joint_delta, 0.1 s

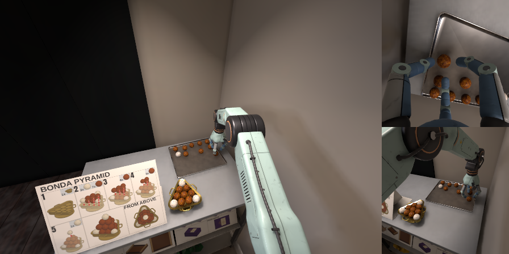R joints 26 56 58 3 60 -97, 577 -288 65, -1 1 -100, 34 94 0, 47, tips 0 -31 146, 28 16 146, -28 16 147. Torso joints 291. Base. Camera 50 170 739, 72 -37 -59, -46 -89 0

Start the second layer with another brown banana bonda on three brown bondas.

R501509490499498499499t500500500i500500500m500500500 B500500500
